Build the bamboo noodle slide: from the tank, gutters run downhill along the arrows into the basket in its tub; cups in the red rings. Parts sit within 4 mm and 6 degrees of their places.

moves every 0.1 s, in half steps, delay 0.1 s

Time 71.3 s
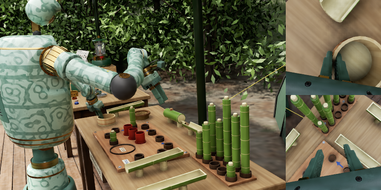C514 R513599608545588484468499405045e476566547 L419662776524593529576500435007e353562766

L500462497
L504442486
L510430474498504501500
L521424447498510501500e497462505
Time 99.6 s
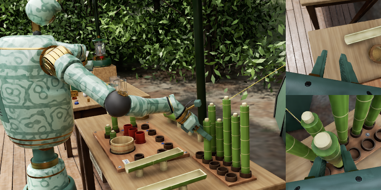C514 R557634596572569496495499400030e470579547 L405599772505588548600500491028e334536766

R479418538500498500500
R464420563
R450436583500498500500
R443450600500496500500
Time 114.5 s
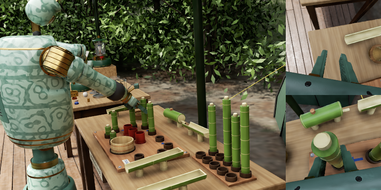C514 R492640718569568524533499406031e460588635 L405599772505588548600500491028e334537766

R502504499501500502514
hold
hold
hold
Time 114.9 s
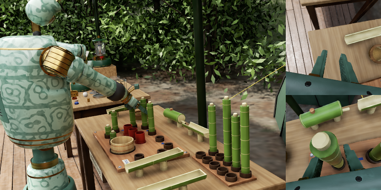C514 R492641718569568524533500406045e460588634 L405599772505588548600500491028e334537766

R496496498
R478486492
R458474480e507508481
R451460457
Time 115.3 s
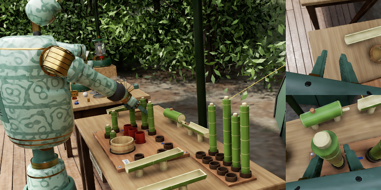C514 R489639717569568524533500406045e461589632 L405599772505588548600500491028e334537766

R458452431
R479450406
R502450389499504498500
R526454385497508500500
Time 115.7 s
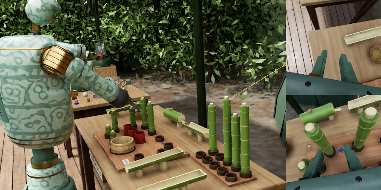C514 R482629700569568525533501406045e466596616 L405599772505588548600500491028e334536766

R543460386498508501500
R557466387500508500500
R567470393499508498500
R575472396497508500500e538462398
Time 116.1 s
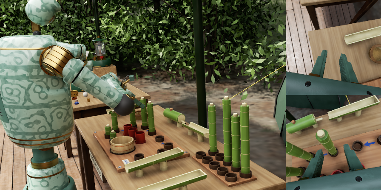C514 R494620673570568521528500404045e473595593 L405599772505588548600500491028e334536766

R577476402498506501500
R582478401500506500500
R584480401500508500500
R584484401500508500500
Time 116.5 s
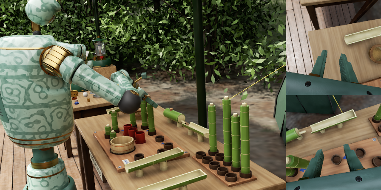C514 R511615652570569517523500403045e479584571 L405599772505588548600500491028e334536766

R580488402500506500500
R579494401500506500500
R576502400500506500500
R576516400500506500500
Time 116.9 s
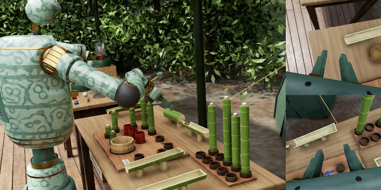C514 R529614631571569514519500402045e477573552 L405599772505588548600500491028e334536766

R575526406500506500500
R582534424500506500500
R585540445
R571536472
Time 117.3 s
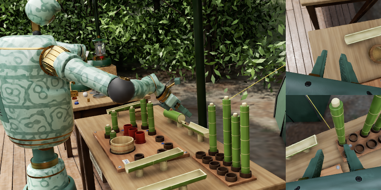C514 R544620615571569511515500401045e474569545 L405599772505588548600500491028e334536766

R556528492
R528514503
hold
hold
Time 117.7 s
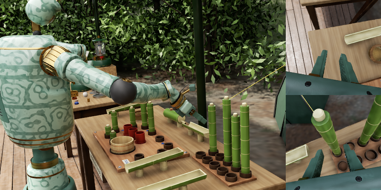C514 R554625612571569511515500401045e475571548 L405599772505588548600500491028e334536766

hold
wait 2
R498500501
hold
R498500501
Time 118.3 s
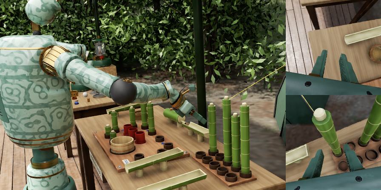C514 R554625613571569511515500401045e476571549 L405599772505588548600500491028e334536766

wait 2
R500498500
R513504503
R532518507497502500500
R546526509
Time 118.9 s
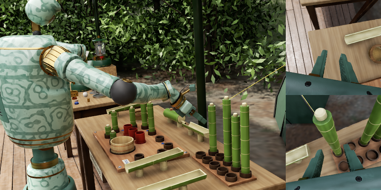C514 R556626613571569511515500401045e477572552 L405599772505588548600500491028e334536766

R552524509
R545520507
R532514504
R520510502500500500460
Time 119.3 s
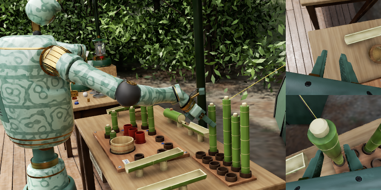C514 R567632615571569510515499401045e479576560 L405599772505588548600500491028e334536766

R508504501500500500460
R503500500502500499460
R498498501502500499490
R498490501500500500490
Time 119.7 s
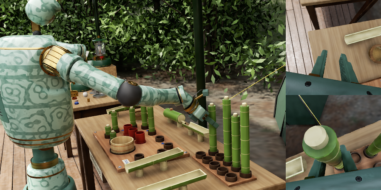C514 R568632615571569510514499401030e480576561 L405599772505588548600500491028e334536766

R500472500500500500490
R497452500
R490434500
R475422508
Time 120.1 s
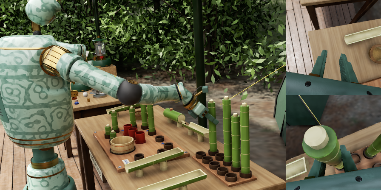C514 R568625616571569510514499401030e480572558 L405599772505588548600500491028e334536766

R450416518500502500500
R426426530
R408436540500504500500
R398458549
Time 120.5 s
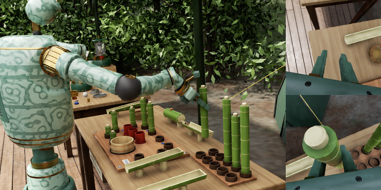C514 R555609621572569509513499401030e479568553 L405599772505588548600500491028e334536766

R391480557500504500500
R395508556501506502500
R401530556501506502500
R416548549498504501500e502540543
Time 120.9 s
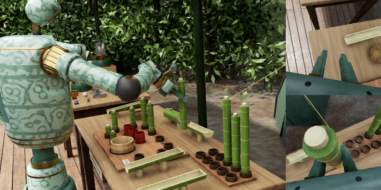C514 R533607632572569507510500400030e480573559 L405599772505588548600500491028e334536766

R434560537498504501500e497540537
R460560523e494534524
R481552511
R493534504
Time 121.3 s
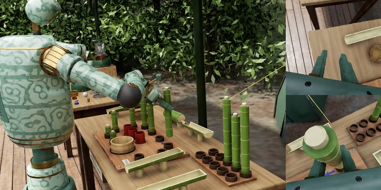C514 R521620639572569505507499400030e479580565 L405599772505588548600500491028e334536766

R496512501
R497502500
hold
hold
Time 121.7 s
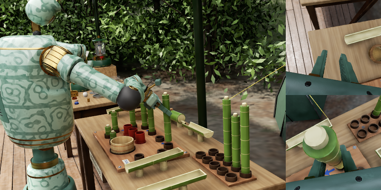C514 R520622640572569505508500400030e479581565 L405599772505588548600500491028e334536766

hold
hold
R500498497
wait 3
R496506498502500499500
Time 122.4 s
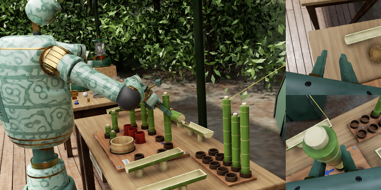C514 R520622639572569505508500400030e479581565 L405599772505588548600500491028e334536766

R495516497
R496524498
R497526500
R497524500
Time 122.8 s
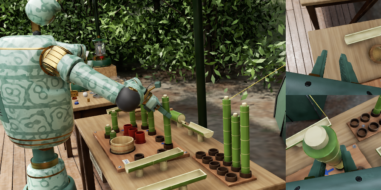C514 R520626639572569506508500400030e478582564 L405599772505588548600500491028e334536766

R499520498
R499516498
R500512500
R500506500
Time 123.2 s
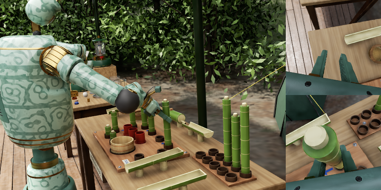C514 R520630639572569506508500400030e477584565 L405599772505588548600500491028e334536766

hold
hold
R499502498500500500515
hold
hold
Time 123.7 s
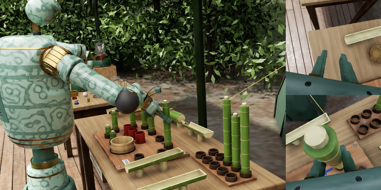C514 R519631639572569506508500400045e477584564 L405599772505588548600500491028e334536766

hold
R489492499
R467480498
R445466491
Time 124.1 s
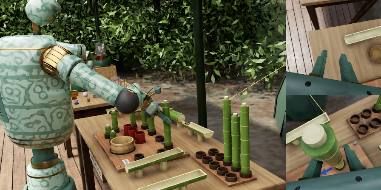C514 R518630639572569506508500400045e476584564 L405599772505588548600500491028e334536766

R428452479
R438440460500502500500
R471430433500504500500
R511430413498508501500
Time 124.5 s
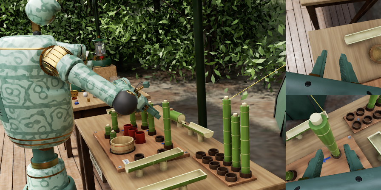C514 R505619632572569506507501400045e475581556 L405599772505588548600500491028e334536766

R545440408498514501500
R573452416500518500500
R595466426500518500500
R605476436500518500500
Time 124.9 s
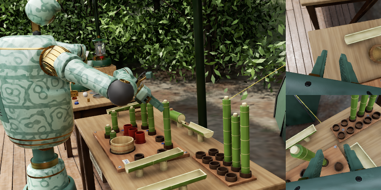C514 R519606612572569497495500400045e473566542 L405599772505588548600500491028e334536766

R609484440500518500500
R610490442500518500500
R606500440500518500500
R604510440500516500500
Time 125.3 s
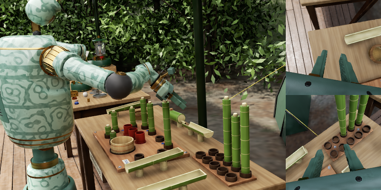C514 R540604601571570488483500401045e473563541 L405599772505588548600500491028e334536766

R596522446499514498500
R582528458500512497500
R565526472
R540518485500502500500
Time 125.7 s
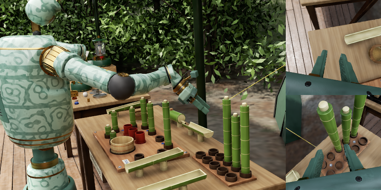C514 R561610590569569481473500404045e476566546 L405599772505588548600500491028e334536766

hold
R501502502
hold
hold
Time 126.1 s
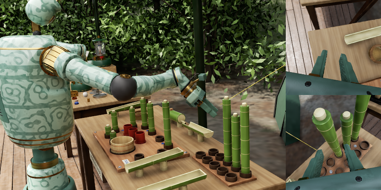C514 R564611589569570481473500404045e476567547 L405599772505588548600500491028e334536766

hold
hold
R498500501
hold
hold
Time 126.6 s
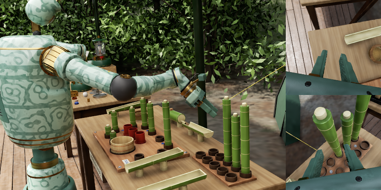C514 R563611589569570481473500404045e476567547 L405599772505588548600500491028e334536766

hold
R522512495499500498500
R545524489
R552528488
R548526486
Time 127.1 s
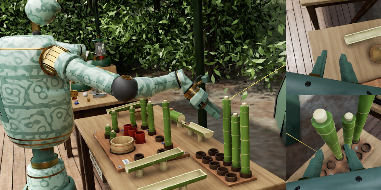C514 R570614588569569480473499404045e478569552 L405599772505588548600500491028e334536766

R539518488
R529512491500500500460
R515506496500500500460
R504502499499500498460
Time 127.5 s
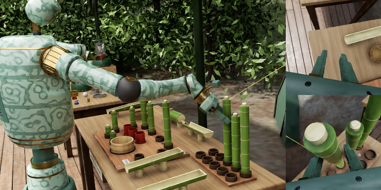C514 R578618585569570480473499404031e480571557 L405599772505588548600500491028e334536766

R500500500499500498490
R500498500500500500490
R502482499500500500490
R499462498
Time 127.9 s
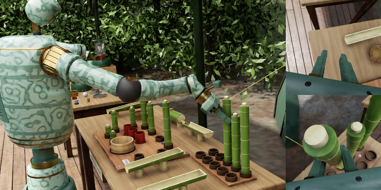C514 R578618585569569480473499404031e480571557 L405599772505588548600500491028e334536766

R493438501
R484422503e501466479
R464408507502502499500
R442406512500504500500
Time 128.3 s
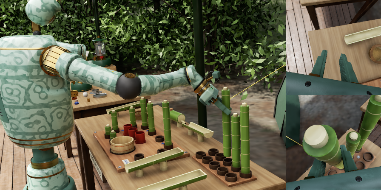C514 R575604586569569480473499404031e480564552 L405599772505588548600500491028e334536766

R420414522500506500500
R406422537500508500500
R400438552501508502500
R401454562501508502500
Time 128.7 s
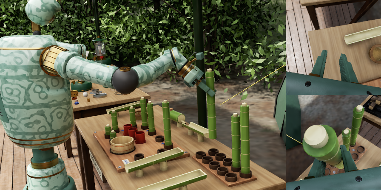C514 R557586592569569477469500405031e478559547 L405599772505588548600500491028e334536766

R400470570498508501500
R397486573498510501500
R397510570500510500500
R397536564500508500500e525480542
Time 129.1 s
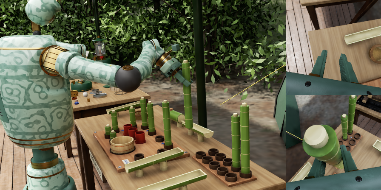C514 R536581607567569473463500407031e482560555 L405599772505588548600500491028e334536766

R403560552501506502500e524464538
R414576538501508502500e522464539
R432584528500508503500e520472543
R451578520e514494538
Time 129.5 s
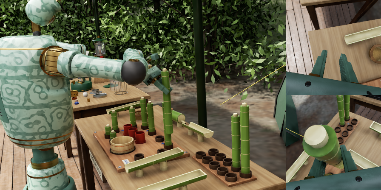C514 R516595617566569470458501409031e487554564 L405599772505588548600500491028e334537766

R471562511e505514522
R485546504
R493524501
hold
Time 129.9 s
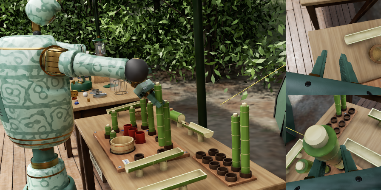C514 R511608619565569469457500410031e488557567 L405599772505588548600500491028e334536766

hold
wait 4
R502498499
hold
hold
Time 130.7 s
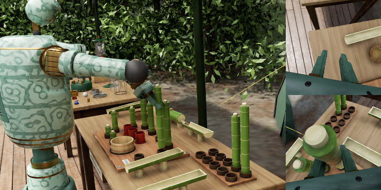C514 R511608619565569469457500410031e488557567 L405599772505588548600500491028e334536766

hold
R498508501
R498520501
R498526501
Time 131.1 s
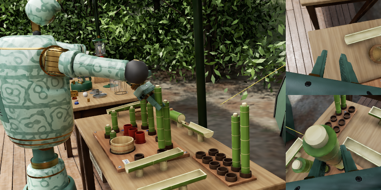C514 R511610620565569469457500410031e488558567 L405599772505588548600500491028e334536766

R497526500
R499524498
R499522498
R500516500
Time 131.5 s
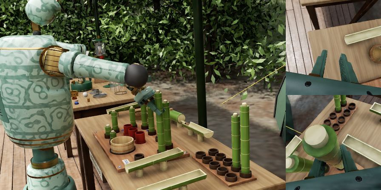C514 R511616620565569469457500410031e487561568 L405599772505588548600500491028e334536766

R498512501
R498506501
hold
hold
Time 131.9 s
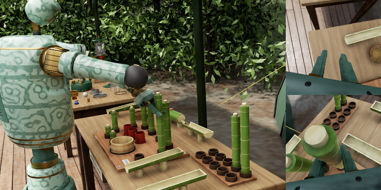C514 R511617620565569469457500410031e487562568 L405599772505588548600500491028e334536766

R499504498500500500514
hold
hold
hold
R496496501
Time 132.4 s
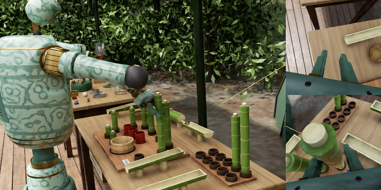C514 R511618620565569469457500410045e487563568 L405599772505588548600500491028e334536766

R479484509
R457470520e515468534
R437450531e526426562
R433430532e526382578
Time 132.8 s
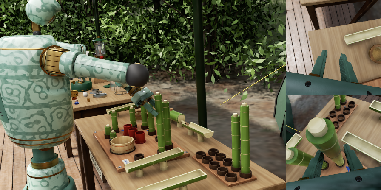C514 R504613623565569469457500410045e490555575 L405599772505588548600500491028e334536766

R462402514e510364546
R501386489498504501500e492382494
R541394468498506501500e481416446
R572412456
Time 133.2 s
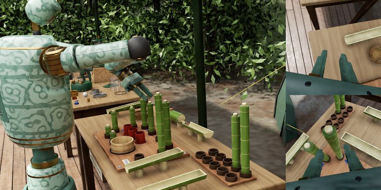C514 R501590623565569468456500410045e489531576 L405599772505588548600500491028e334536766

R593446446500504500500
R605478439
R611508434500504500500
R606530433
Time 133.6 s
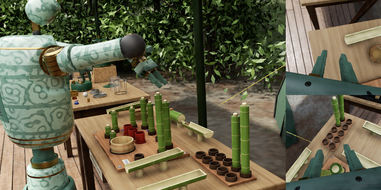C514 R520583612563570467454500411045e485538558 L405599772505588548600500491028e334536766

R594554435500502497500
R584576438500502497500
R574592441500502497500
R566596445500502497500
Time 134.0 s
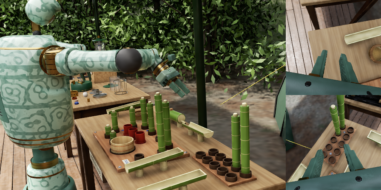C514 R540596599562570465451499413045e482547551 L405599772505588548600500491028e334536766

R569592445502502499500
R578584443502502499500
R583574444502502499500
R581562448
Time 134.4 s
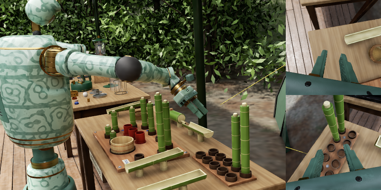C514 R556615586562570463449500414045e482553553 L405599772505588548600500491028e334536766

R568548457
R550532469
R525516487
R507506496
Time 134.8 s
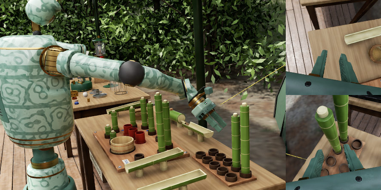C514 R570624578562570463449500414045e484557557 L405599772505588548600500491028e334536766

hold
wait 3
R498500501
hold
R498500501
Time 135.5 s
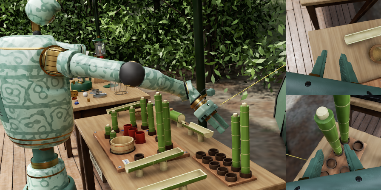C514 R570625578562569464449500414045e484557557 L405599772505588548600500491028e334536766

hold
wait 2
R517512486
R537524472499502498500
R545526470
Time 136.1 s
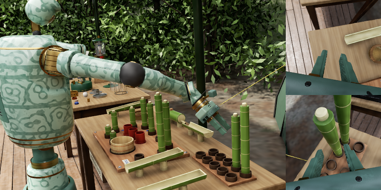C514 R574628575562569463449500414045e485559560 L405599772505588548600500491028e334536766

R544524474
R535520479
R523512484500500500460
R512506490500500500460
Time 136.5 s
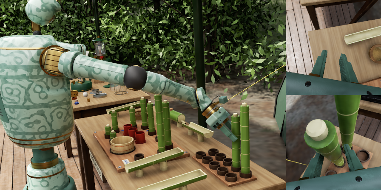C514 R582632570562569463449500414036e487563568 L405599772505588548600500491028e334536766

R505502496500500500464
hold
R500498500
R500484500e501484492
